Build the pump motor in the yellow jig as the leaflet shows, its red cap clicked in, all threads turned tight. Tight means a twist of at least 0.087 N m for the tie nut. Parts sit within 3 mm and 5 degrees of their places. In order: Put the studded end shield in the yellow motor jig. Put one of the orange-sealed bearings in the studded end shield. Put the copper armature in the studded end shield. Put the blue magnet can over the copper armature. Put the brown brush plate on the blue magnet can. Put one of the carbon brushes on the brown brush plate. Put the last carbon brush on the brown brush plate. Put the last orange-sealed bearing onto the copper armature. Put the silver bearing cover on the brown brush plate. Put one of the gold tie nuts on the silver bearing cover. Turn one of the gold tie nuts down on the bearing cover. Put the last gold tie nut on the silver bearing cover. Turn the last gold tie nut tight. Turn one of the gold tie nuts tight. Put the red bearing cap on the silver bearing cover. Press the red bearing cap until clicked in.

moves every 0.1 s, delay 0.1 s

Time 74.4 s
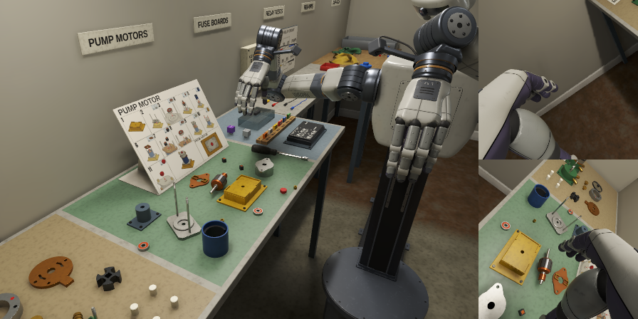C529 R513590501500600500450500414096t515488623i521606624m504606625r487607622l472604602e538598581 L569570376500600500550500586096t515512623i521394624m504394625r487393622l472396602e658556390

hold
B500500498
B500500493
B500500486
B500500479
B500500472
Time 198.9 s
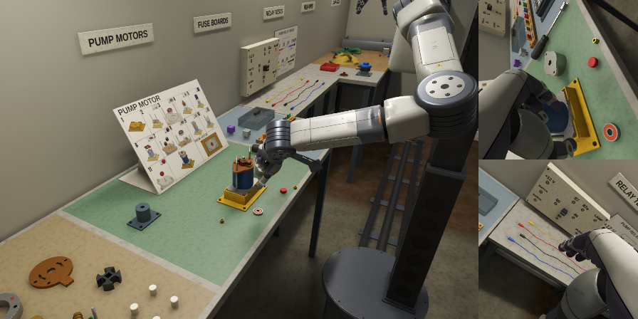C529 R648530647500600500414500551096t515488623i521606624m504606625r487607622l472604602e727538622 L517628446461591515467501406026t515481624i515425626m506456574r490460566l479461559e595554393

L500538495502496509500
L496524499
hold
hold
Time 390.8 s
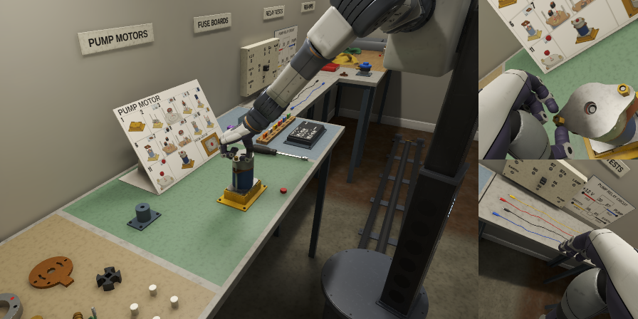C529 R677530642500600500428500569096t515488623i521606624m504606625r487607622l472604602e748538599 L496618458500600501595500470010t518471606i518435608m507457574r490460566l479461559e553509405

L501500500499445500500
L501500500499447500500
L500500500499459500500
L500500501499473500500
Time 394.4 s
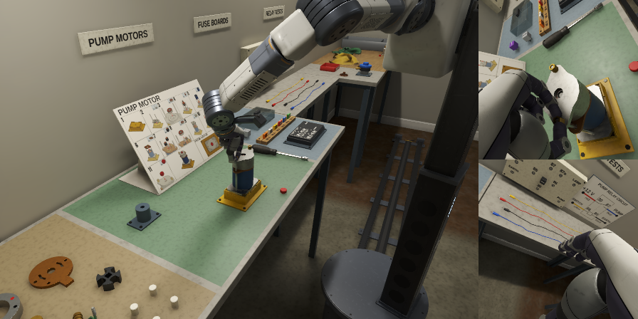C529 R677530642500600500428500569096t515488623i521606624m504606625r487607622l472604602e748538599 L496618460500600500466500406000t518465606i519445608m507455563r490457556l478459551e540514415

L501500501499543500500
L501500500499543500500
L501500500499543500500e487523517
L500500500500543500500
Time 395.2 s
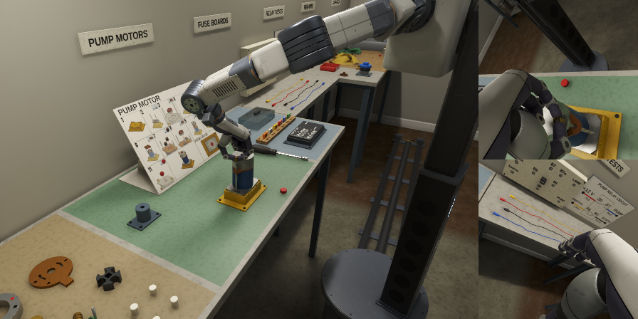C529 R677530642500600500428500569096t515488623i521606624m504606625r487607622l472604602e748538599 L497618460500600500400500490000t518465606i519445608m507455563r490457556l478459551e532531426

L500500499500542500500
L500500499500535500500
L500500500500526500500
L500500500500514500500
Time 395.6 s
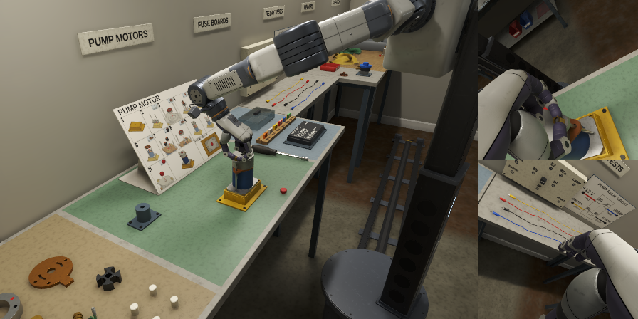C529 R678530642500600500428500569096t515488623i521606624m504606625r487607622l472604602e748538599 L497618460500600500408500540000t518465606i519445608m507455563r490457556l478459551e531534429

L499500500
hold
L499500500500500501500
hold
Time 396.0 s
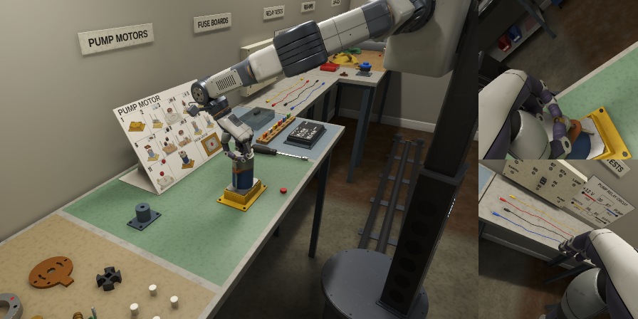C529 R677530642500600500428500569096t515488623i521606624m504606625r487607622l472604602e748538599 L497618460501600500412501548000t518465606i519445608m507455563r490457556l478459551e530534429

hold
Lt501492496i502509495
Lt500499500i500501500
Lt500502500i499498500
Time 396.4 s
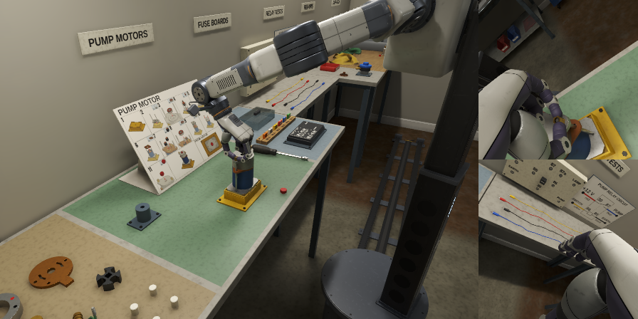C529 R678530642500600500428500569096t515488623i521606624m504606625r487607622l472604602e748538599 L497618460500600500412500548000t518465606i521445608m507455563r490457556l478459551e530534429

L499500500t500505501i497496500
L500500500t500508501i498491499m500501502r500501502l500501501
Lt500506501i498491499m500501506r500501504l500501503
Lt500501499i499494499m500502507
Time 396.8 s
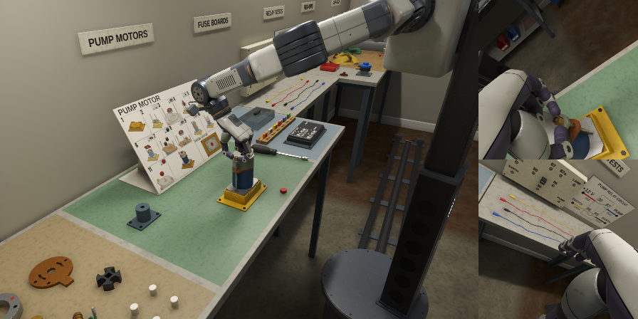C529 R677530642500600500428500569096t515488623i521606624m504606625r487607622l472604602e748538599 L497618460500600500412500548009t517471607i518438608m507456564r490458557l478459551e531534429

Lt500499499i500499500m500501507r500501506l501501505
Li500501500m499500506
L500500500r500501505l500500503
L500500500500496500500r500501503l500500502
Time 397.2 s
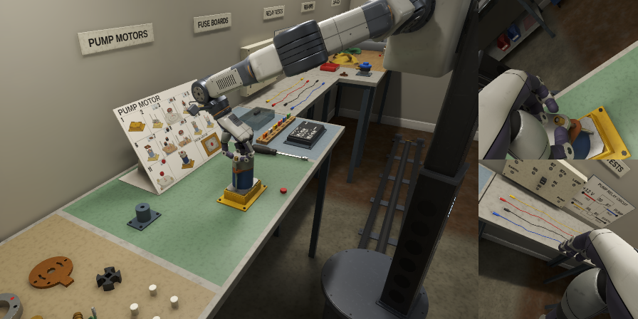C529 R677530642500600500428500569096t515488623i521606624m504606625r487607622l472604602e748538599 L497618460500600500412500548010t517471606i518435608m506457572r490459563l479461557e531534429

L500500500500489500500m500499501r500500502l500500502
L499500500500477500500r500500501l501501502
L499500501500462500500
L499500501500451500500m500500501
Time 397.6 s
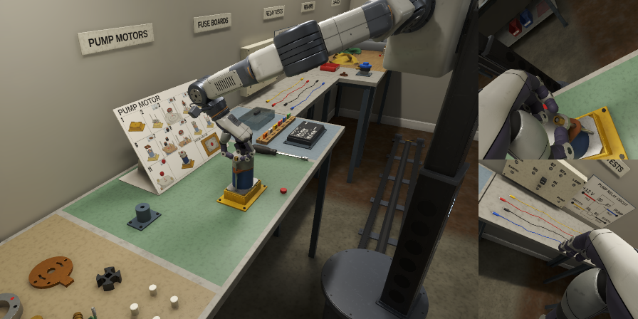C529 R677530642500600500428500569096t515488623i521606624m504606625r487607622l472604602e748538599 L497618460500600500405500530010t517471606i518435608m506457574r490460566l479461559e531534428

L499500500501446500500
L498499499501444500500
L498499499501444500500
L498499500500444500500
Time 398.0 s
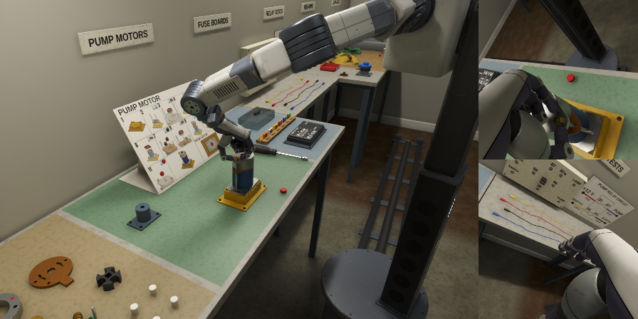C529 R677530642500600500428500569096t515488623i521606624m504606625r487607622l472604602e748538599 L496618460500600500408500461010t517471606i517435608m506457574r490460566l479461559e533530424

L499500500500444500500
L499500499501444500500
L499500499501444501500
L499500498500444501500
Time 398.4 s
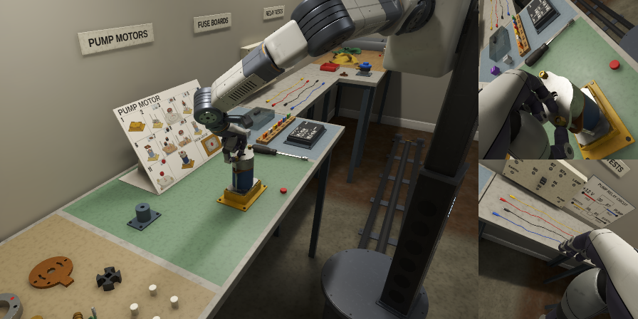C529 R677530642500600500428500569096t515488623i521606624m504606625r487607622l472604602e748538599 L496618460500600500457500410010t517471606i517435608m506457574r490460566l479461559e538520417

L500500498500445500500
L500500498501444500500e515472490
L501500498501444501500
L501500498500448501500
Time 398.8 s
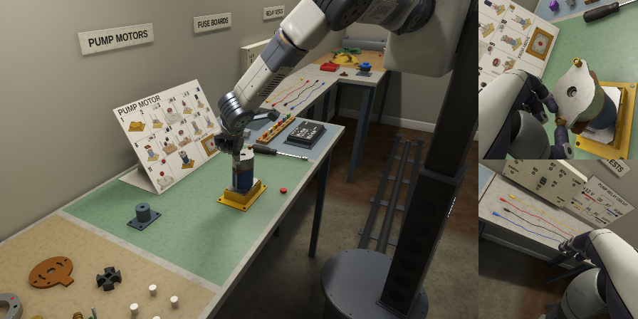C529 R677530642500600500428500569096t515488623i521606624m504606625r487607622l472604602e748538599 L495618460500600500528500404010t517471606i517435608m506457574r490460566l479461559e543507413

L502500498499455500500
L502501499499462499500
L501500499500463500500e518513485
L501501499500457500500
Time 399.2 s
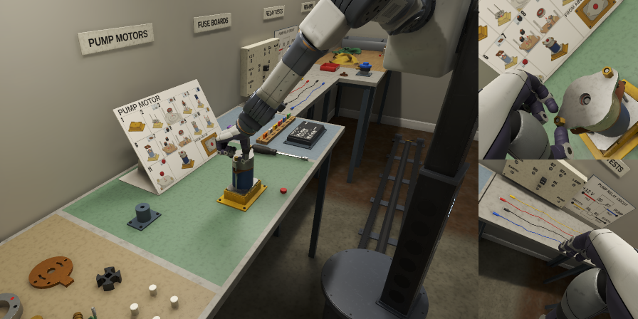C529 R677530642500600500428500569096t515488623i521606624m504606625r487607622l472604602e748538599 L496618459501600500576499435010t517471606i517435608m506457574r490460566l479461559e550505408

L499499500500450501500
L500500500500446501500
L501499500499445501500
L501500500499444500500
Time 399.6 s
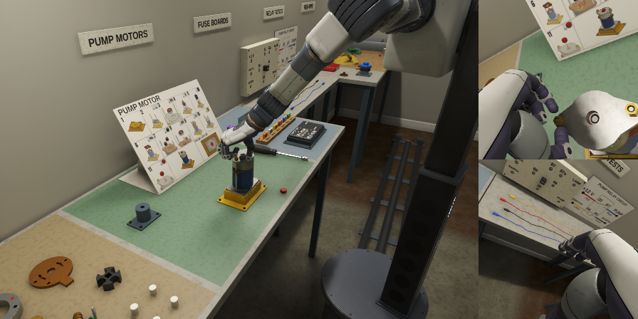C529 R678530642500600500428500569096t515488623i521606624m504606625r487607622l472604602e748538599 L496618458500600501600500494010t517471606i517435608m506457574r490460566l479461559e552511406

L501500500499448500500
L501501500499460500500
L500501500499475500500
L500501500500488499500
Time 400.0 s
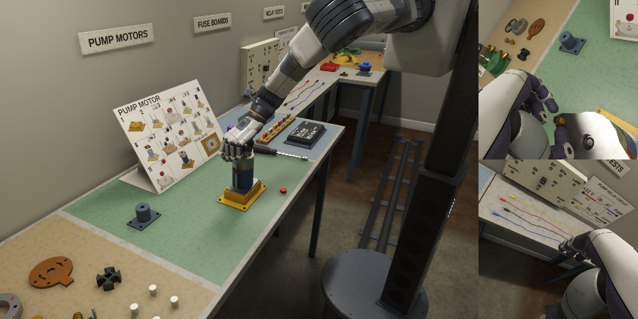C529 R677530642500600500428500569096t515488623i521606624m504606625r487607622l472604602e748538599 L497618458499600500585500553010t517471606i517435608m506457574r490460566l479461559e544517412

L500500500
hold
hold
L499501500499505500500
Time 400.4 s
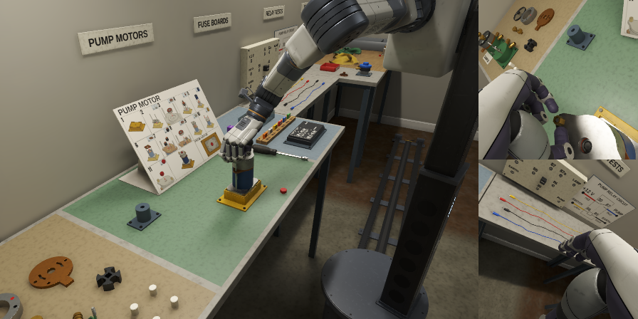C529 R677530642500600500428500569096t515488623i521606624m504606625r487607622l472604602e748538599 L497618458500600500581500558010t517471606i517435608m506457574r490460566l479461559e542518413

L499501500499509500500
L499500500500512500500
L500500500500511500500
L500500500500508500500
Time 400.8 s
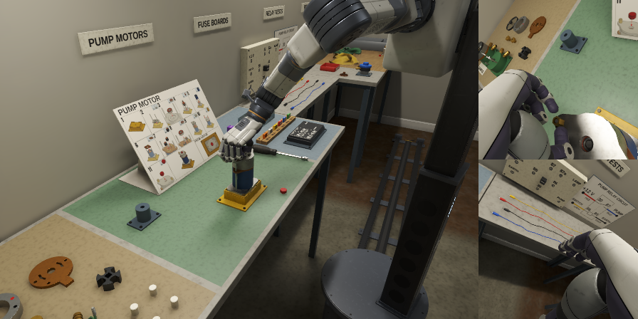C529 R677530642500600500428500569096t515488623i521606624m504606625r487607622l472604602e748538599 L496618458500600500587500549010t517471606i517435608m506457574r490460566l479461559e543517412

hold
hold
L500500500
hold
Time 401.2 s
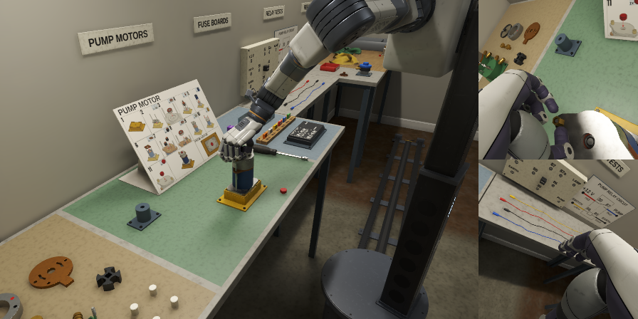C529 R677530642500600500428500569096t515488623i521606624m504606625r487607622l472604602e748538599 L496618458500600499590500544010t517471606i517435608m506457574r490460566l479461559e544516411

Lt500495500i501505500
hold
Li501505500
Li500505500
Lt500502500i500505500
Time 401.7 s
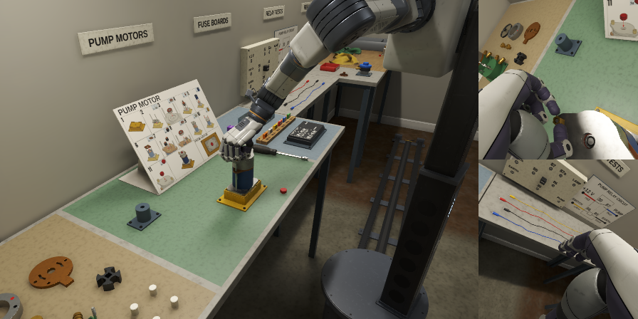C529 R677530642500600500428500569096t515488623i521606624m504606625r487607622l472604602e748538599 L496618458500600499590500545004t518467606i518440608m506457574r490460566l479461559e544516411

Lt500504500i500505500
Li501505500
Lt500500499i500501500
Lt501493497i501505496m500500498r500500499l500500499
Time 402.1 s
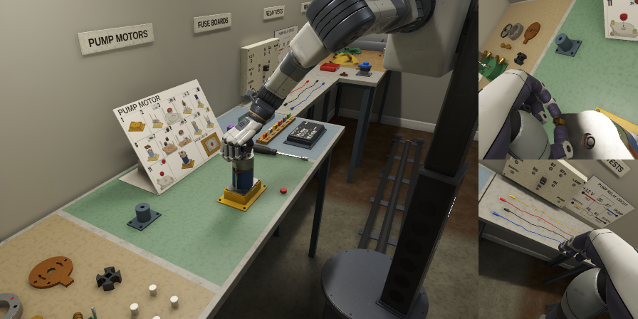C529 R677530642500600500428500569096t515488623i521606624m504606625r487607622l472604602e748538599 L496618458500600499590500545004t517470606i519444608m506457574r490460566l479461559e544516411

Lt501486495i502510493m500500497r500500497l500500497
Lt502484493i503513491m500500497l501500497
Lt502487493m500500497r500500497
L500500501500504500500t501486493i503515491m500500497r500500497l501499497
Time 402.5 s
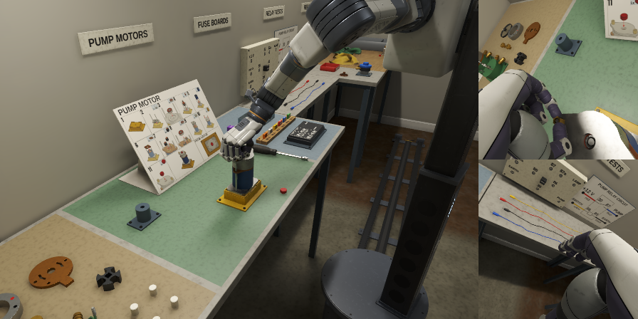C529 R677530642500600500428500569096t515488623i521606624m504606625r487607622l472604602e748538599 L496618458500600499589500545000t518466606i519445608m506457572r490460564l479461557e544516411

L500500500500512500500i503515490m500500497
L499500500501523500500m500500497r500500497
L499501501501533500500t501486492m500500497r500500497l500500498e517491487
L499501501500540500500
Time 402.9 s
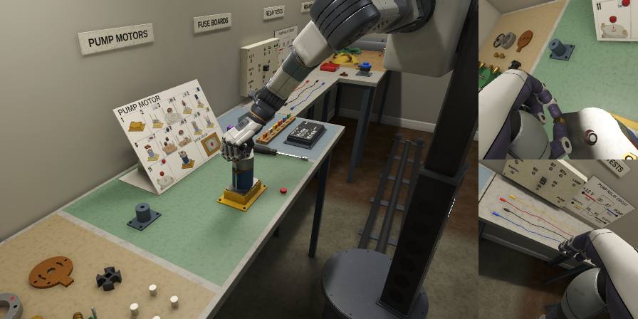C529 R677530642500600500428500569096t515488623i521606624m504606625r487607622l472604602e748538599 L496618458500600500595500532000t518465606i519445608m506457568r490460561l479460554e546515410

L499500501500543500500m500500497r500499497l500499498
L499500501500544500500
L499501501500544500500
L499500501500543500500m500499498r499499499l500499499
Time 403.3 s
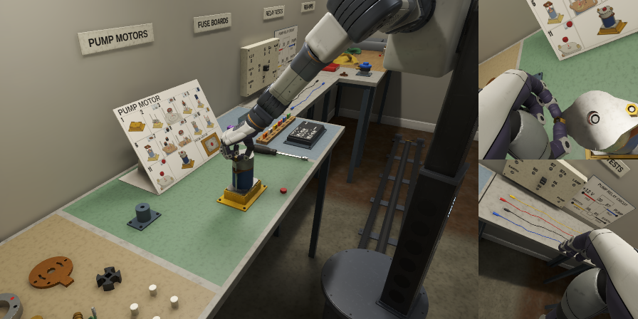C529 R677530642500600500428500569096t515488623i521606624m504606625r487607622l472604602e748538599 L496618458500600500598500479000t518465606i519445608m506456565r491459557l479459552e552510405

L500500501500541500500
L499500501500540500500
L500500502500541500500m500499499r500498499
L500500502500542499500
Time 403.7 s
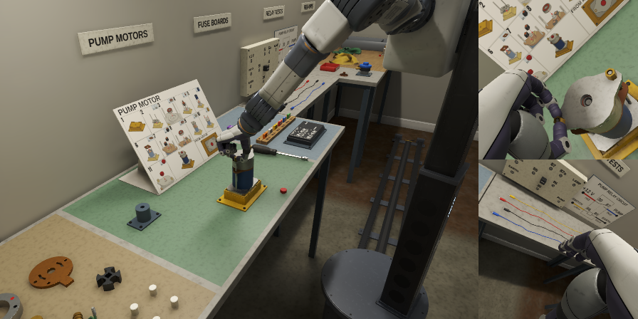C529 R677530642500600500428500569096t515488623i521606624m504606625r487607622l472604602e748538599 L495618459499600500572500431000t518465606i519445608m506456563r490458557l479458551e550506408

L500500502500543499500e485507511
L500500501500544499500
L501500501500544500500
L501500501500544500500
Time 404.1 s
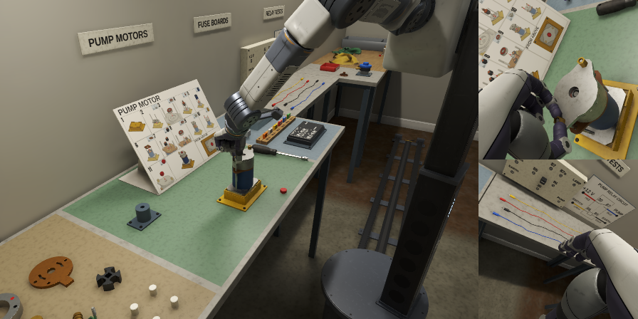C529 R677530642500600500428500569096t515488623i521606624m504606625r487607622l472604602e748538599 L495618459500600500525500403000t518465606i519445608m506455562r490457556l479458551e544507412

L501500501500543500500
L501500501500543499500
L501500501500543499500
L501500500500544500500
